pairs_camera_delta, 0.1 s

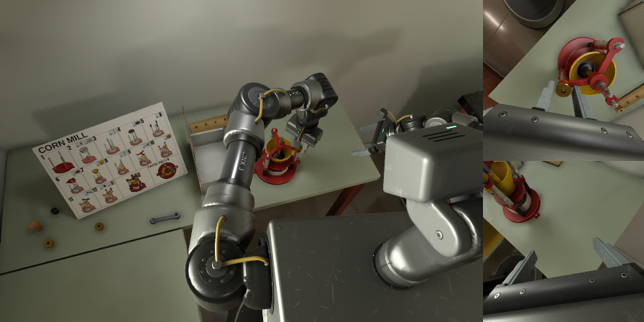R 434 -72 1197, -58 15 80, 44 -77 46, 108. L 200 -51 1137, -3 50 87, -78 -55 29, 35. Base. Camera 1128, 2 -50 -87

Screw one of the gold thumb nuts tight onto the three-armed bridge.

R: position x=+0 y=+0 z=+0 | L: position x=+0 y=+1 z=+0 rotation rx=+0.5 ry=-11.6 rz=-20.2 | base forward=+0 left=+0 turn_left=+0.0
